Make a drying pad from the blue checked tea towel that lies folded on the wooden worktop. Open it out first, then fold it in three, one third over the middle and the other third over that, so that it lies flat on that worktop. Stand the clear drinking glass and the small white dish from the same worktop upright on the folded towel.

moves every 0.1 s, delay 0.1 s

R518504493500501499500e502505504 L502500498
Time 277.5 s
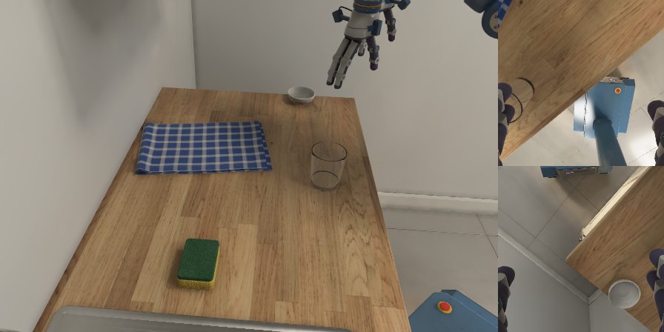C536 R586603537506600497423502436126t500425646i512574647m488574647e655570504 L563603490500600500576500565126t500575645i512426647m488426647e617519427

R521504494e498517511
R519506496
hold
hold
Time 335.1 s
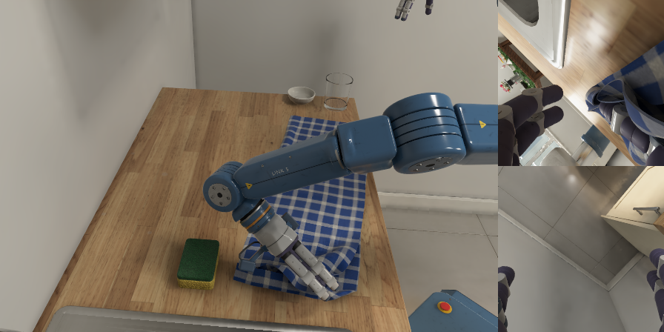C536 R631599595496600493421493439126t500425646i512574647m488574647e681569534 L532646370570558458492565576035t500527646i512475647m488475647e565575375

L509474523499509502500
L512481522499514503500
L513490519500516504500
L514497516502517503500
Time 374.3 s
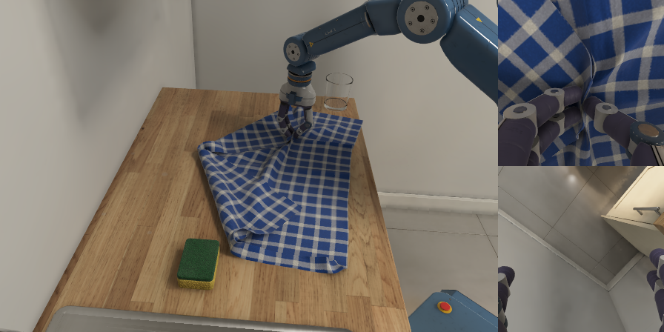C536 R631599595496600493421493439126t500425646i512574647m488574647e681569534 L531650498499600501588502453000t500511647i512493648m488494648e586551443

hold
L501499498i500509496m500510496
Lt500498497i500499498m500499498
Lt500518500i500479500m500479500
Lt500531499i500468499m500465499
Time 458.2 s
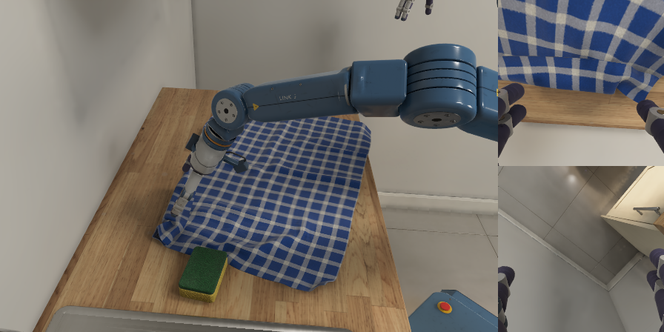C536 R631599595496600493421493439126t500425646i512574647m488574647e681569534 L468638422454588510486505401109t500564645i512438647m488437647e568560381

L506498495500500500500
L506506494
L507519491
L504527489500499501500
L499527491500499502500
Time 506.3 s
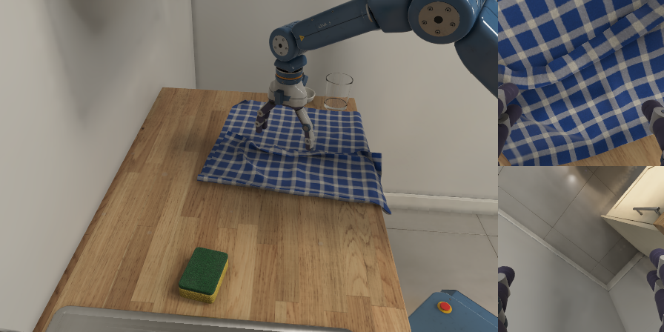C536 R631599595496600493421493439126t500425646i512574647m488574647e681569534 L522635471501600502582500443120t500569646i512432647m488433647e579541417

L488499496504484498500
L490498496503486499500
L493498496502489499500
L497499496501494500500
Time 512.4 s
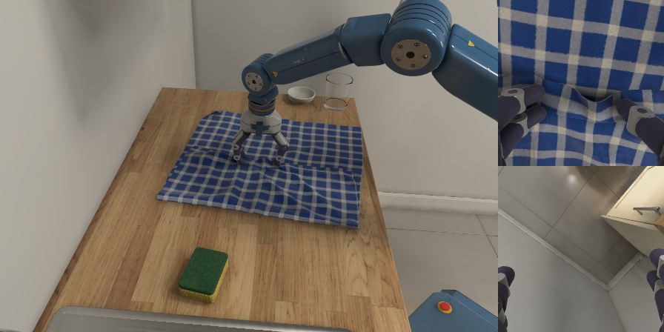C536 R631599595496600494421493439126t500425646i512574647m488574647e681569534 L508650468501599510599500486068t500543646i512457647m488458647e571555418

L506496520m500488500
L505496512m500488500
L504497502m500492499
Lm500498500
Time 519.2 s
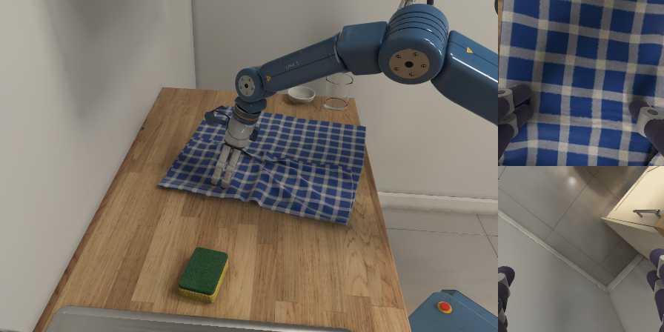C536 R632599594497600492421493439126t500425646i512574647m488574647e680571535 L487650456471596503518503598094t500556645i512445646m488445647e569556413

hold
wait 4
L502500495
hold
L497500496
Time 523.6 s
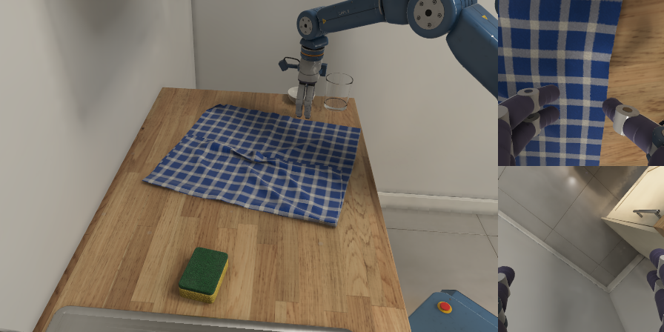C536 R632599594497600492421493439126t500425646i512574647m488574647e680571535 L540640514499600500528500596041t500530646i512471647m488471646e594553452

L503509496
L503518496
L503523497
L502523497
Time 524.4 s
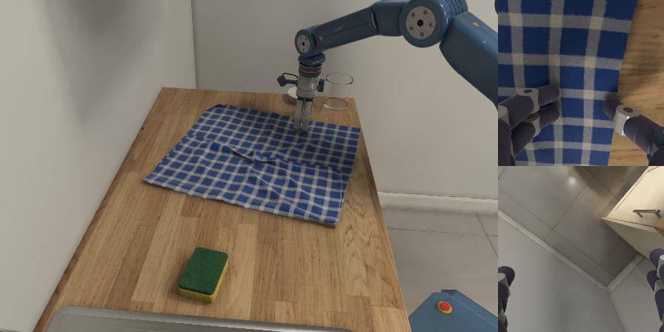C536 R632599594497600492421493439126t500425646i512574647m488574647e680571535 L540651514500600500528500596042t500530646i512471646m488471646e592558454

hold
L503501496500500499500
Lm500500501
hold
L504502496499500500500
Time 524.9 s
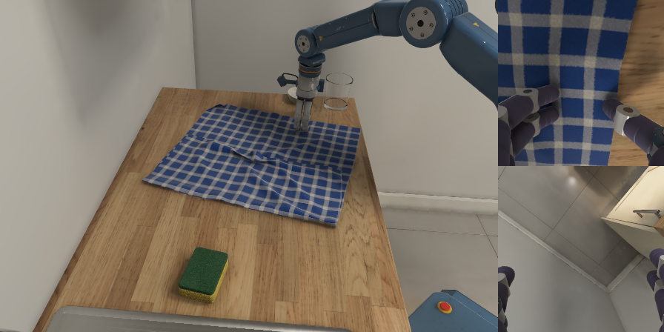C536 R632599594497600492421493439126t500425646i512574647m488574647e680571535 L540651514500600500528500596042t500530646i512471646m488471646e592558454

L504503496498500500500
hold
hold
hold
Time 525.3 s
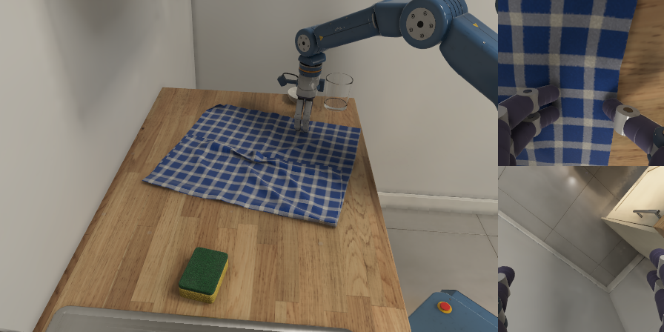C536 R632599594497600493421493439126t500425646i512574647m488574647e680571535 L540651514500600498528502596042t500530645i512471646m488471647e592559455

Lt500495500i500505500m500505500
hold
Lm500505500
Lt500495500i500505500m500505500
Lt500495500m500505500
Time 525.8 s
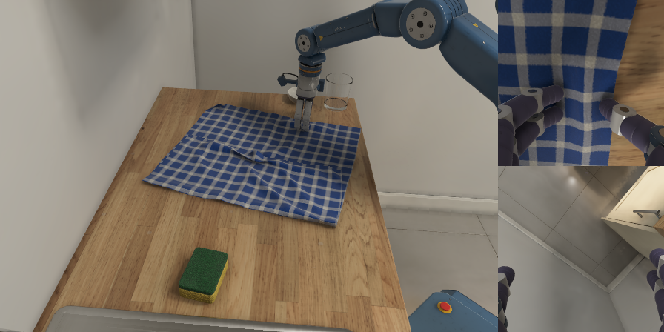C536 R632599594497600493421493439126t500425646i512574647m488574647e680571535 L540651514500600499528502596033t500526645i512476646m488475647e592559455

Lt500495500i500505500m500505500
Lt500495500i500505500m500505500
Lt500495500m500505500
Lt500495500i500505500m500505500
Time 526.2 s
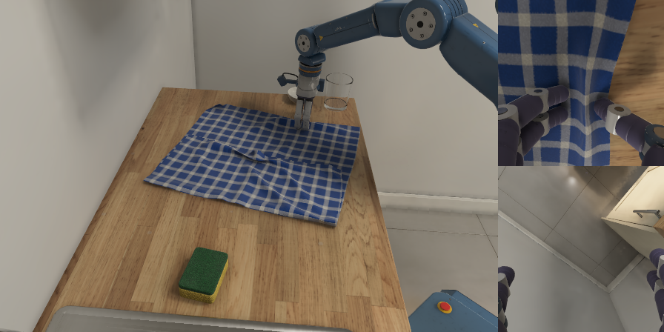C536 R632599594497600493421493439126t500425646i512574647m488574647e680571535 L540651514499600499528501596023t500521645i512481646m488480647e592559455

Lt500495500i500505500m500505500
Lt500495500i500505500m500505500
Lt500495500i500505500m500505500
Lt500495500i500505500m500505500
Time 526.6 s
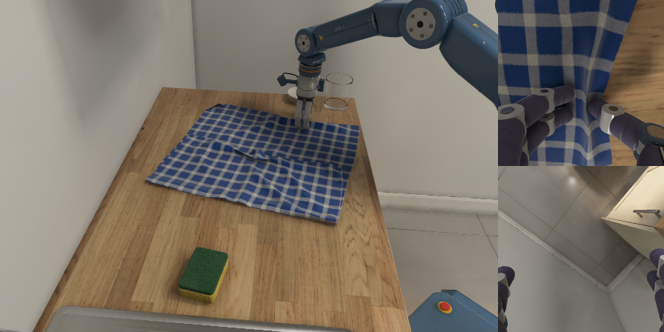C536 R632599594497600493421493439126t500425646i512574647m488574647e680571535 L540651514499600499528501596012t500515646i512486647m488486647e592559455

Lt500495500i500505500m500505500
Lt500495500i500505500m500505500
Lt500495500i500505500m500505500
Lt500494500i500505500m500505500
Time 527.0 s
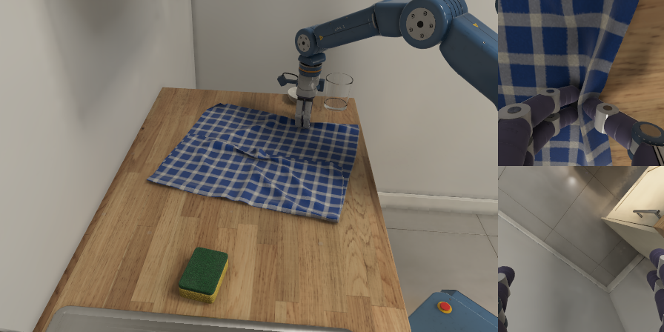C536 R632599594497600493421493439126t500425646i512574647m488574647e680571535 L540651514499600499528501596003t500511646i512491647m488490647e592559455

Lt500494500i500506500m500506500
Lt500498499i500507499m500507499
Li500508499m500503499
Lt500492497i500506497m500506497
Lt500488495i500507496m500508496
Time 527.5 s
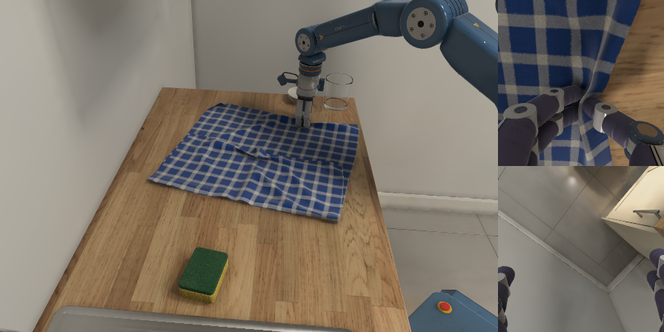C536 R632599594497600493421493439126t500425646i512574647m488574647e680571535 L540651514499600499528502596001t500511647i512493648m488492648e592559455

Lt500487495i500507496m500508497
Lm500508497
hold
hold
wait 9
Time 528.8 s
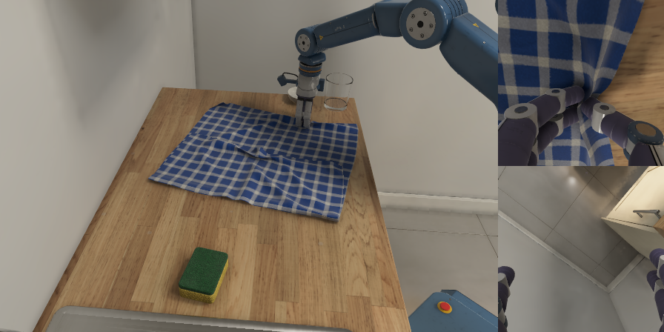C536 R632599594497600493421493439126t500425646i512574647m488574647e680571535 L540651514500600498528502596000t500509646i512495647m488493647e592559455

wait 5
L503499495
L502491493
L500482491500500500500
L500478488
L501482488500500500500
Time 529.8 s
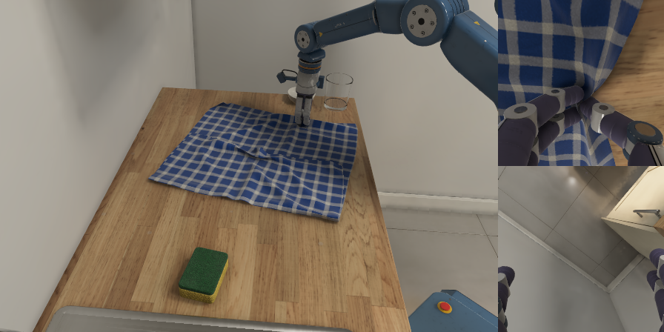C536 R632600594497600492421493439126t500425646i512574647m488574647e680571535 L539648513499600499528501596000t500508646i512494647m488494647e592557453

hold
L503499495
hold
hold
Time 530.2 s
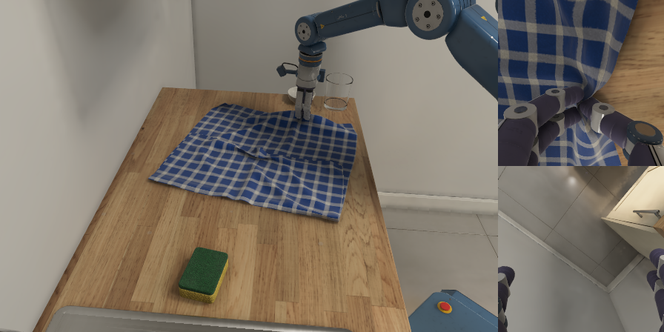C536 R632599594497600493421493439126t500425646i512574647m488574647e680571535 L539643511499600499528501596000t500508646i512494647m488494647e592553451

hold
hold
L500486491501500500500
L497473484503500498500
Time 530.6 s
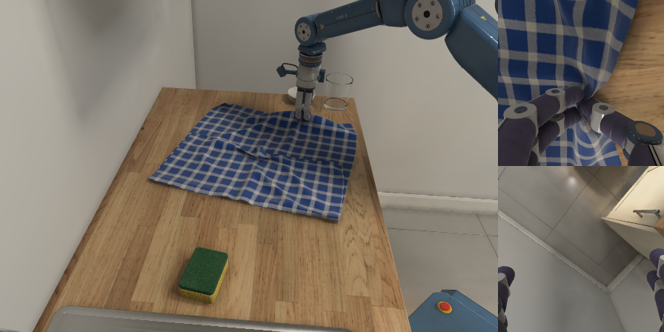C536 R632599594497600493421493439126t500425646i512574647m488574647e680571535 L539643511500600499528502596000t500508646i512494647m488494647e592553451

L493462474507500496500
L490461466510500494500
L487464461514499494500
L487472460516499495500
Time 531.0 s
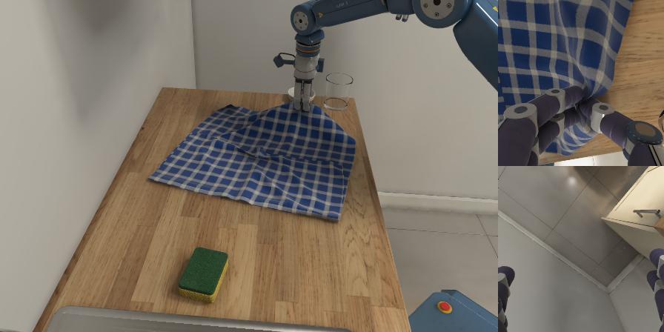C536 R632599594497600492421493439126t500425646i512574647m488574647e680571535 L536630503505600507528492596000t500508646i512494647m488494647e590543440

L487480458517499496500
L486485455517500496500
L484492449515500493500
L482499444513500490500
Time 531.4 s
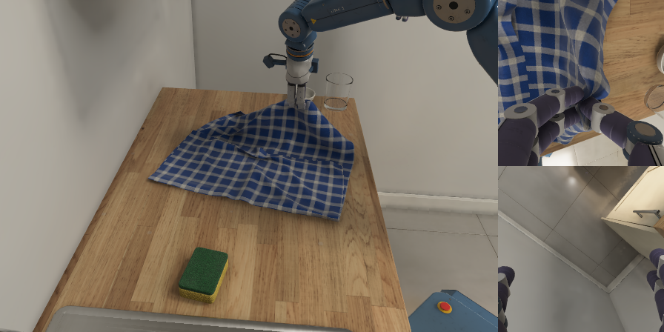C536 R632599594497600492421493439126t500425646i512574647m488574647e680571535 L531621487511594532527466590000t500508646i512494647m488494647e583536413

L482509444513500490500
L484517446514500491500
L487526450511499494500
L489532454508499497500
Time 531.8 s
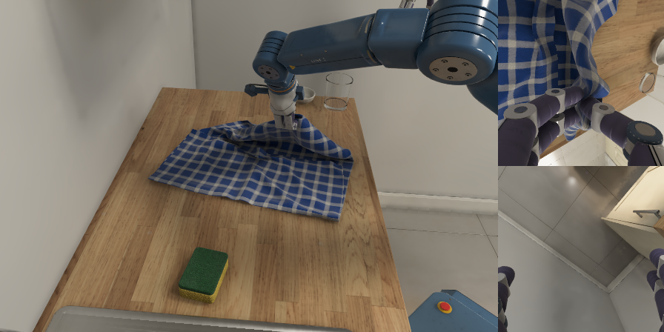C536 R632599594497600492421493439126t500425646i512574647m488574647e680571535 L524624467523583551522444580000t500508646i512495647m488494647e574548386

L491538459
L493538466
L497533474
L500525482
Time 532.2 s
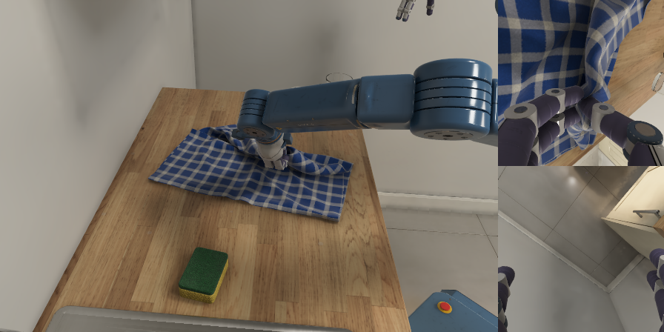C536 R632599594497600493421493439126t500425646i512574647m488574647e680571535 L519639452525578558520437575000t500508646i512495647m488494647e569562373

L502513488
hold
hold
hold
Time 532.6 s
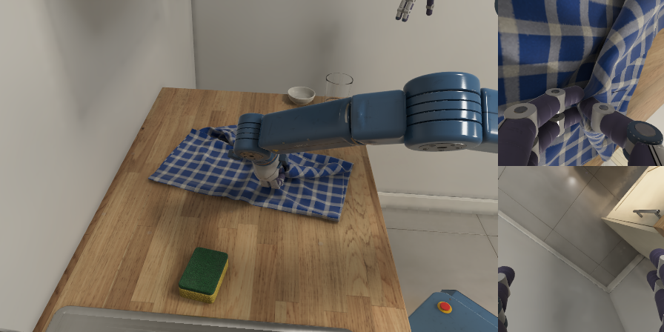C536 R632599594497600492421493439126t500425646i512574647m488574647e680571535 L517647448525578557520438576000t500508646i512495647m488494647e568566373

R510504486
hold
hold
hold
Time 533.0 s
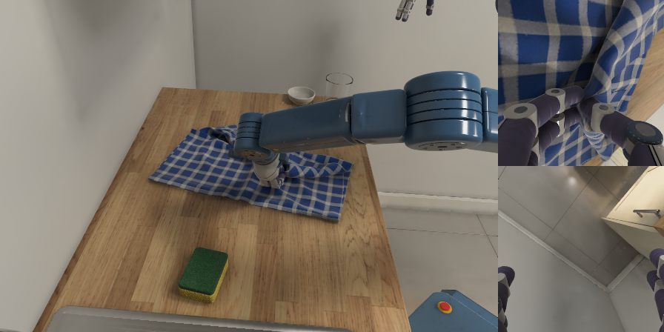C536 R632599594497600492421493439126t500425646i512574647m488574647e681570535 L517647449525578557520438576000t500508646i512495647m488494647e568566373

Lt500493497i500504498m500504498
Lt500504499i500493500m500493500
Lt500517500i500482500m500482500
Lt500521500i500478500m500479500
Lt500517500i500483500
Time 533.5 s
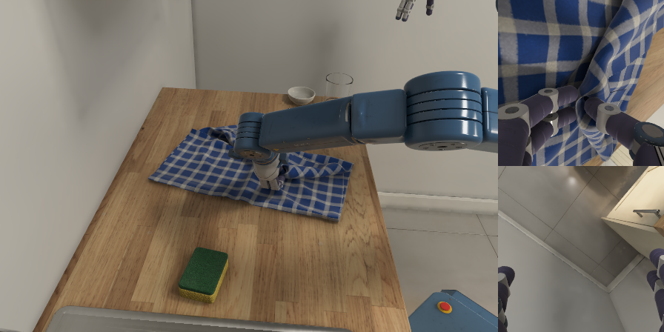C536 R632599594497600493421493439126t500425646i512574647m488574647e681570535 L517647449525578557520438576015t500517646i512485647m488485647e568566373

hold
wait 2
Lm500499500
hold
L505489495
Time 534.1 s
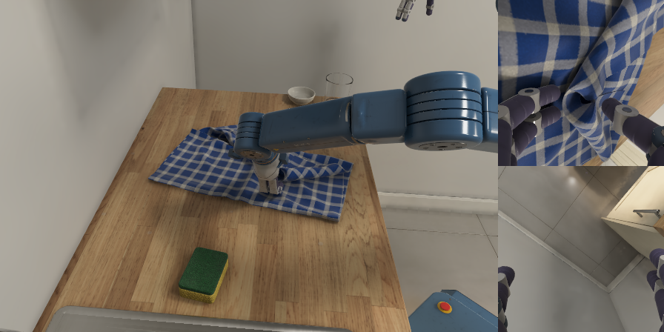C536 R632599594497600493421493439126t500425646i512574647m488574647e681570535 L517647449525578557520438576040t500529646i512472647m488472647e568565373

L505475495
L504470501497500504500
L501474512494500509500
L500485524491500513500
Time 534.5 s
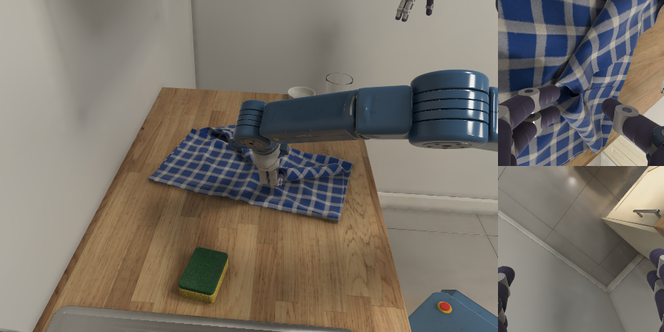C536 R632599594497600492421493439126t500425646i512574647m488574647e681570535 L517640450523579556521439577040t500529646i512472647m488472647e570563372

L498492533489500515500
L496497539489501515500
L493498545490503515500
L492498550490504515500
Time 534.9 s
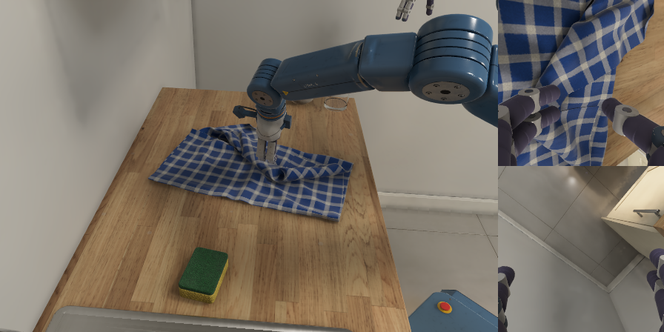C536 R632599595497600493421493439126t500425646i512574647m488574647e681570535 L514636463507590544533457584040t500529646i512472647m488472647e572550388

L492499554490504515500
L493499554490503515500
L494499553490504515500
L495498549490504513500
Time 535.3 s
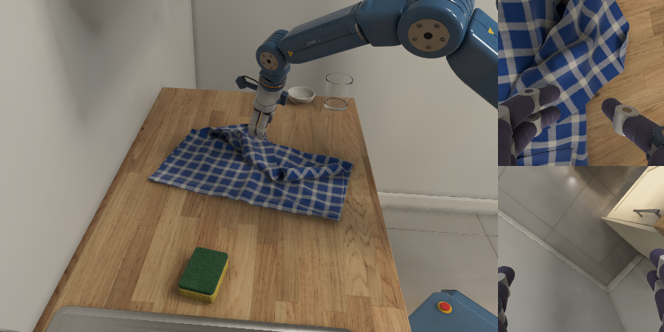C536 R632599595497600493421493439126t500425646i512574647m488574647e681570535 L510636485490595529545478587040t500529646i512472647m488472647e576546418

L496498541489503511500
L499501531489502510500
L502505520490501507500
L504504509494500504500
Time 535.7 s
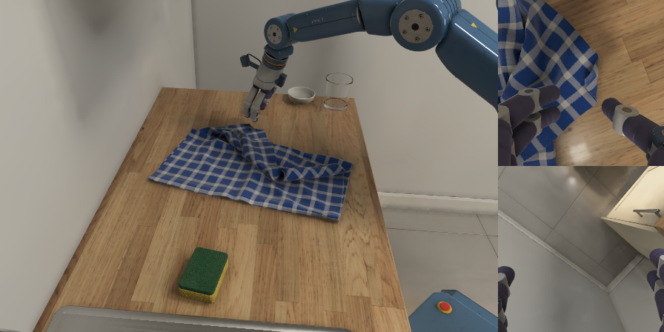C536 R632599595497600493421493439126t500425646i512574647m488574647e681569534 L507636503476596514551500586040t500529646i512472647m488472647e582554440

L504502500497500502500
L505502494
hold
L507505492
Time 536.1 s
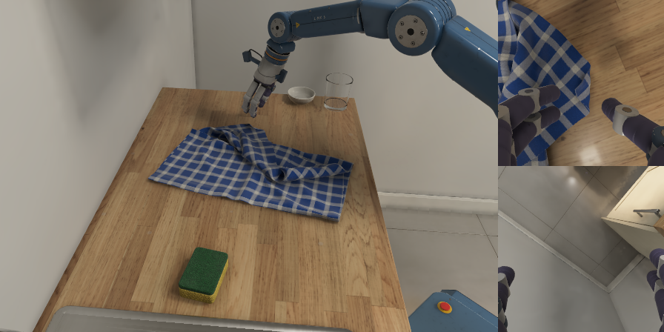C536 R632599595497600493421493439126t500425646i512574647m488574647e681569534 L506636508472595509551507586040t500529646i512472647m488472647e583558445

hold
hold
L507507491
hold
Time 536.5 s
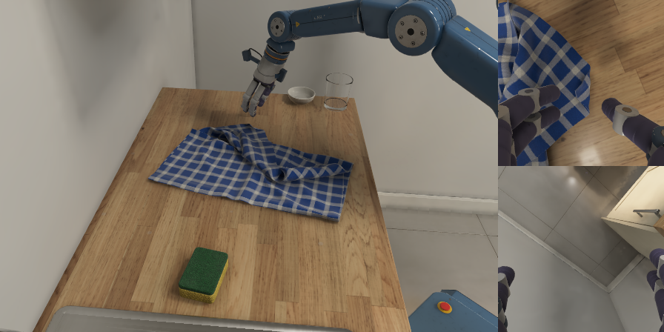C536 R632599595497600492421493439126t500425646i512574647m488574647e681569534 L506636508472595510551507586040t500529646i512472647m488472647e583558445

hold
hold
L506519491
L504531491
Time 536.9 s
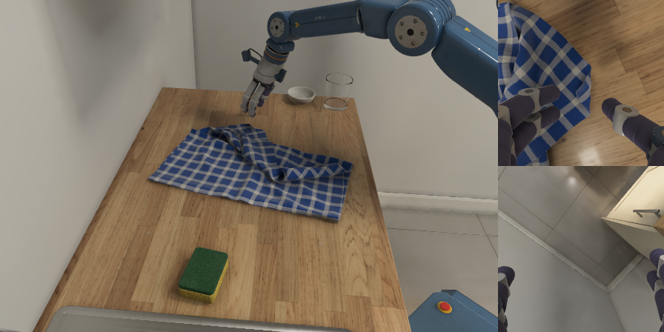C536 R632599595497600492421493439126t500425646i512574647m488574647e681569534 L505636508471595510551507586040t500529646i512472647m488472647e583558445

L503540491498500498500
L503539491
L506532490
L508523490498500499500
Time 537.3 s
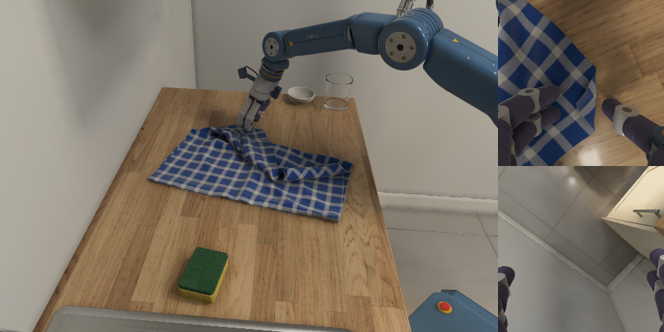C536 R632599595497600492421493439126t500425646i512574647m488574647e681569535 L503649507472596509551507586040t500529646i512472647m488472647e581566447

L510514490
L511511490
hold
hold
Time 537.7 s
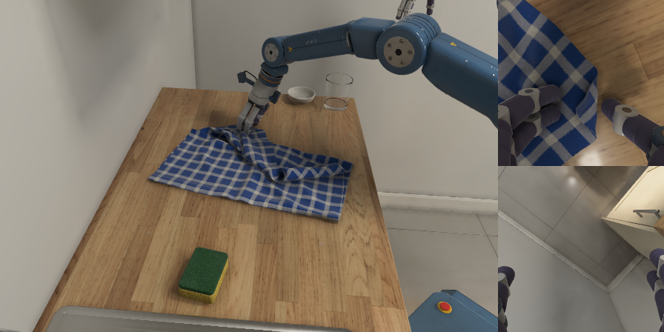C536 R632599594497600493421493439126t500425646i512574647m488574647e681569535 L503651508471595510551507586039t500529645i512472647m488472647e580569448

L511511489498500497500
L512512489499500497500
Lt500501500
hold
